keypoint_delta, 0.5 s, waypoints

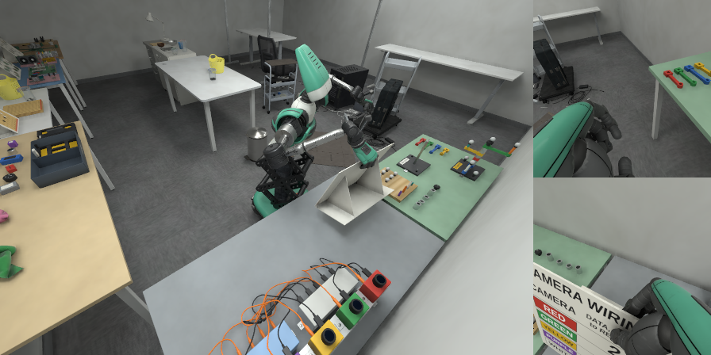R 482 637 820, 25 88 41, 68 14 -72, 0, tips 16 39 124, 21 51 126, 4 49 123, -12 47 122, -28 49 109. L 792 759 1545, 31 88 -37, -77 0 -64, 14, tips 17 -27 107, 17 -68 108, 6 -43 74, -10 -40 66, -21 -39 59. Base. Camera 1748, 2 68 74, 100 -2 0

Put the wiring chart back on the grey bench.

R497499500501499499501499499t502533483i497474486m501491494r501496498l500500500 L498499500504500503497499497t500500500i500500500m500500500r500500500l500500500 B506507519
